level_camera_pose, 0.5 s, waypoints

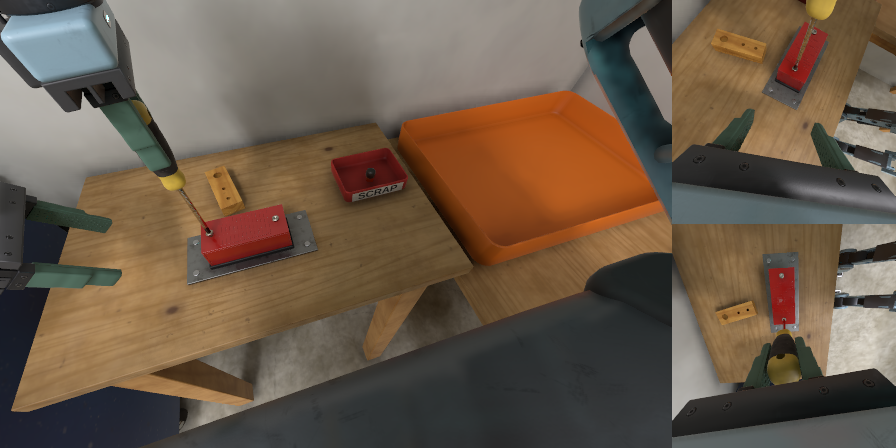R -191 181 233, 2 100 -1, 46 -2 -89, 31. L -291 291 174, 48 82 31, 54 0 -84, 80. Base. Camera 399, 0 81 59, 100 0 0
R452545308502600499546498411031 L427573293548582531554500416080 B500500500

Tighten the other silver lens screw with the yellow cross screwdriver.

R452544308501600501596499472000
